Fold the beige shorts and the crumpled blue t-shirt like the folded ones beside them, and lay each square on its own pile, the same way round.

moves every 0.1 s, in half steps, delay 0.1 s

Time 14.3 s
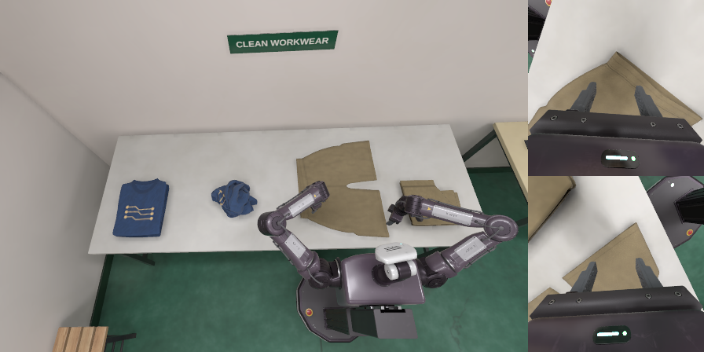C564 R649860358500600500451500413060e703758316 L543858376500600500450500587060e493763326

R491542474500468500495e499516523 L509544492501532498495e495534522
R492542475500468500500e500524524 L508546494501532498500e499530520
R492540475500468500495e505530525 L507546492500532500495e502530523
R492538475500470500500e500524524 L507542492500530500500e500534521
R493534478500472500500e495514522 L507536492500528500500e497534519
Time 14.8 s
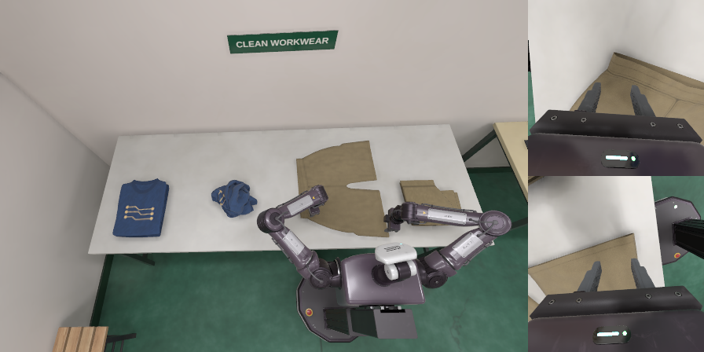C564 R646872352500600500481500402050e704764322 L546871374500600500479500598050e492772331

R493530481500476500500 L505532494500522500500
R495524485500482500496 L504526495500518500496
R498518487500486500500 L504518495500514500500
R498512490502490501500 L502512494501510498500
L501506496
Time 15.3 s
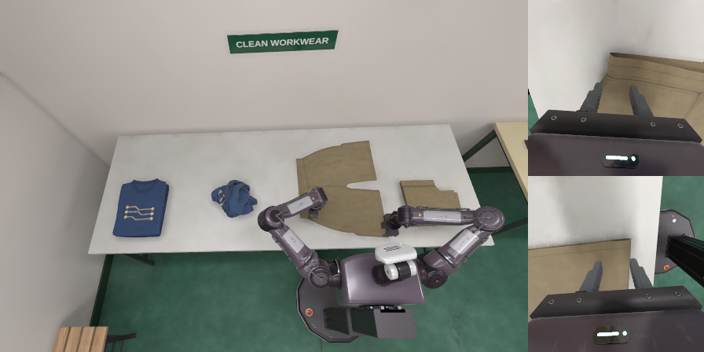C564 R645879348500600500500500400046e703767327 L547879374500600500498501600046e492777335

R500500497
hold
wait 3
R501498496
L500496497
R500498497
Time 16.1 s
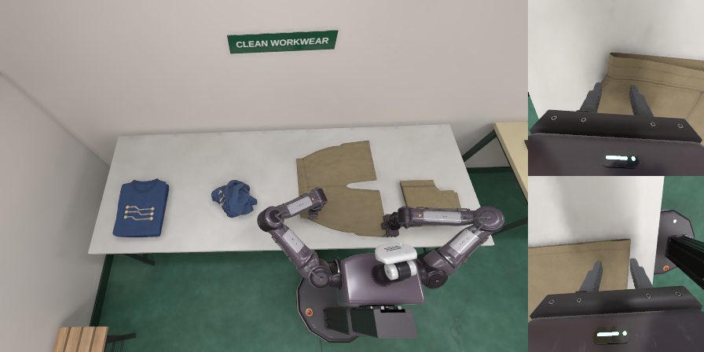C564 R645879347500600500500500400046e703767327 L547880373501600500499500600046e492778334

hold
L501500498
R500500500
R502508501 L500508500
R502516501 L499516502e504516511
R502520501 L499522502e502524513
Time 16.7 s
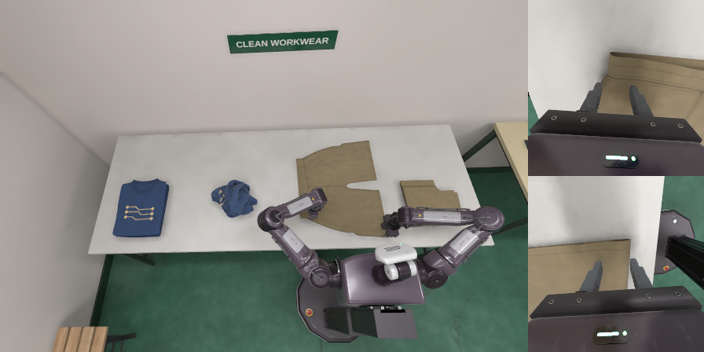C564 R645880347500600500500500400046e703768327 L547880373501600500499500600046e492778335

R502522504 L499522502e499526510
R502520504 L499520502
R503516503 L500518503
R501510498 L500510500
hold
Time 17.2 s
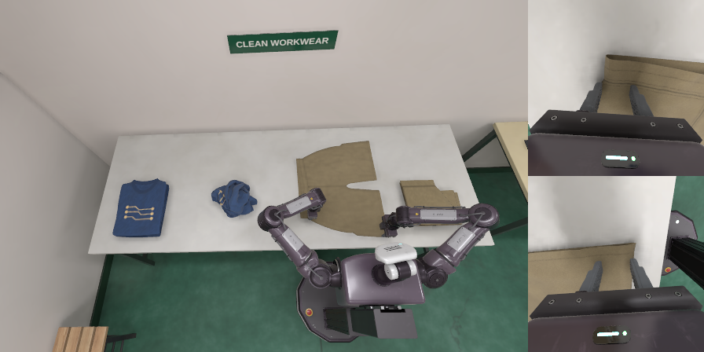C564 R645886349500600500500500400046e701770331 L547886375501600500499500600046e492783337

hold
hold
L500500500
R500502500 L500502500
L500504497
R501504498 L500504497
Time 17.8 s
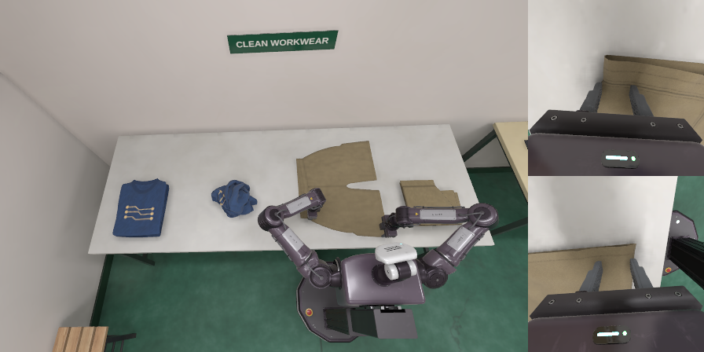C564 R645887349500600500500500400046e701771331 L547887375501600500499500600046e492784337

L501504498
R500504497 L501504498
R500504497 L500504497
R501504498
R500504500498500499492 L501504498499500502492
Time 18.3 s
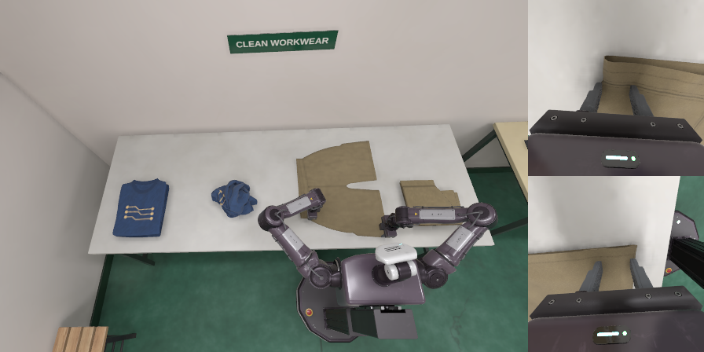C564 R645888349500600501500501400046e701771332 L547888375500600500499500600046e492784337

L500504500
R500502503500500500490 L500504503498500499490
R500504506 L500504503
R499504504500500500490 L499504502500500500490
R500502503500500500491 L500504503
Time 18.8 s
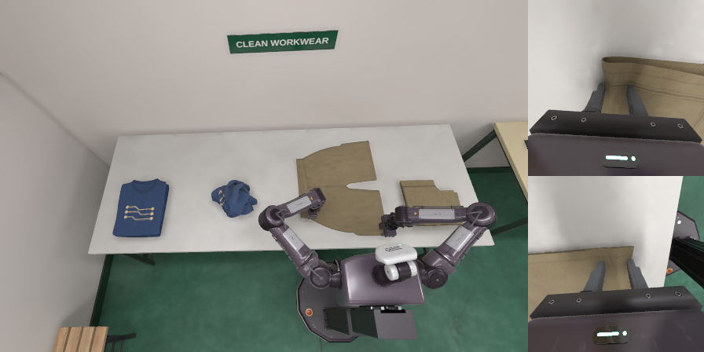C564 R645888350500600501501501400036e700771332 L547888375500600500499500600036e492784338

R500502503 L499504502497500500497
R502504501499500502497 L499504502
R502504504500500500490 L499504502500500500495
R502504504498500499500 L499504504
R500502503498500499497 L500504503500500500495
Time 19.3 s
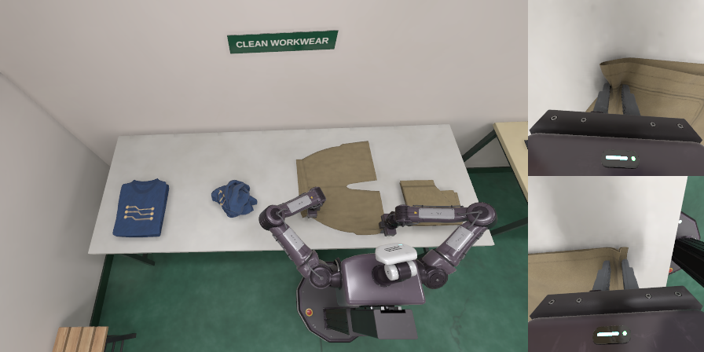C564 R645888351500600501501501400017e700771332 L547888377500600500499500600018e493784338

R500502503 L499506504
R500504503500500500494 L499504502499500502495
R500504503 L499504502
R502504504500500500497 L499506502498500499497
R502504504 L497504503
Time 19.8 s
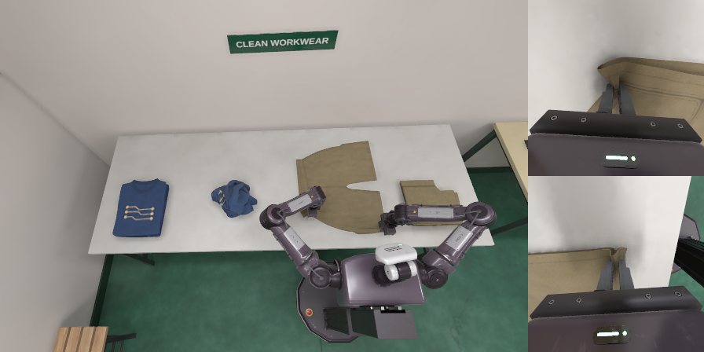C564 R645888352500600500501500400009e700771333 L547888378500600500499500600009e494784339

R502502504 L497504503
R500502506 L499506504
hold
R500504500
hold
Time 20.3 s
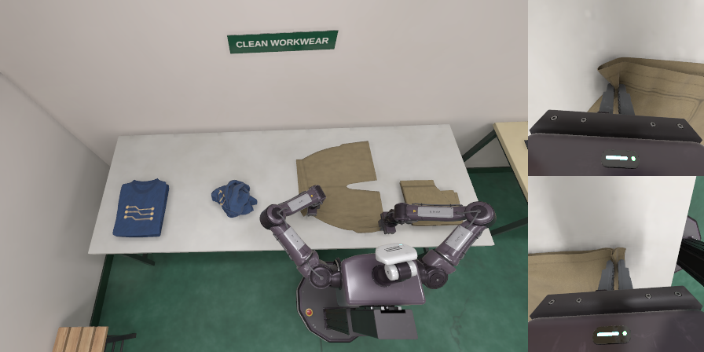C564 R645888353500600500501500400006e699771333 L547888379501600500499500600007e494785339

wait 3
R500492503 L497502500
R500478506 L499496502
R501460508503500500500 L499488502
R499444510506500500500 L500480500
R498432514506502500500 L500474500
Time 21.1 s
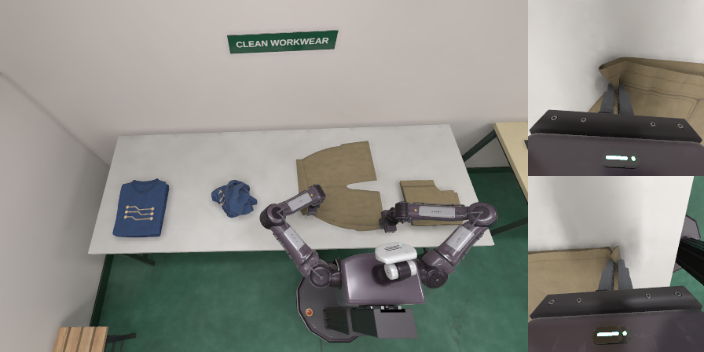C564 R645883355500600501501501400006e700768331 L547887380501600500499500600005e494784339

R498428517504502501500 L500472503
R498428524504500501500e509482474 L502472507502500501490
R498430530506500500500e509496484 L502472507
R498434536506500500500e503496490 L501472508
R497438540506500500500 L501472511
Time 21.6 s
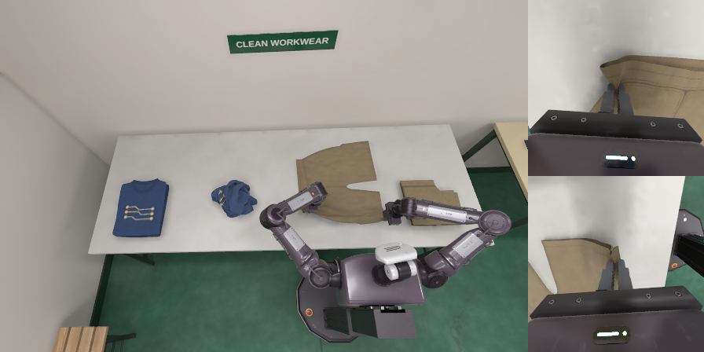C564 R645864361500600506500506400006e703763322 L547879381500600500499500600005e494781338

R498442543506500500500 L500472513
R497442550506500500500 L498472514
R498446554506500500500 L501472514
R497448558506500500500 L500474516
R498450561506500500500 L500474518
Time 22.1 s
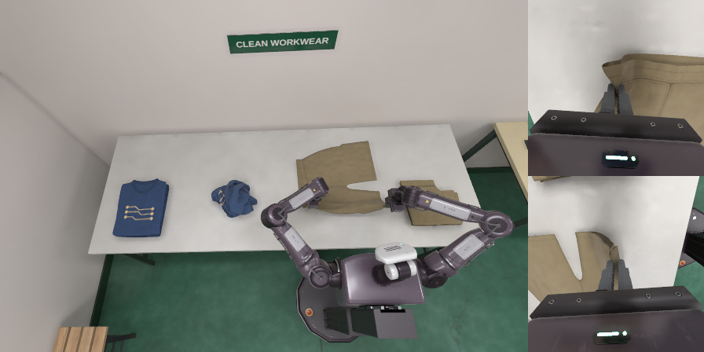C564 R644847375500599511501511401006e700757320 L547872386500600500499500600004e496778338

R498452561506500500500 L500474518
R497458556506500500500 L500476516
R497464550506500500500e475498520 L500478513500500500500
R497474537e485508524 L501484508e515488505
R500482524503502500500e495512522 L500490506
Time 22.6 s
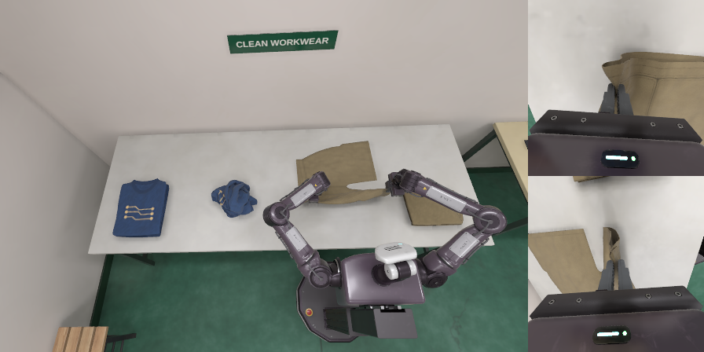C564 R643835391500599516501516401006e692753324 L547865391500600500499500600004e498775338

R501490511e498510514 L500494503
Re498504506
L500498497
hold
hold
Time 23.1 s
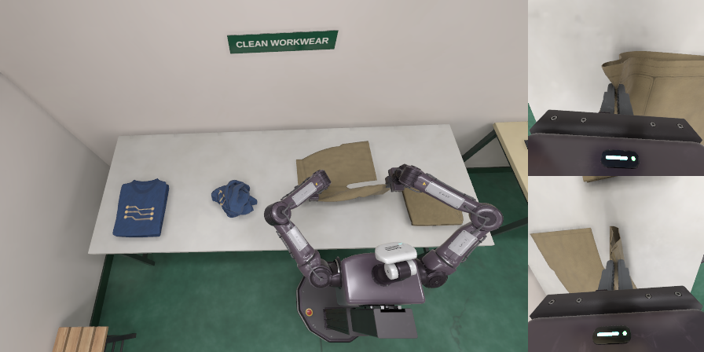C564 R643833395500599517500517401006e691755326 L547864392500600500499500600004e499774339

hold
B505500500
B513500500
R502500501 B523500500
B530500500
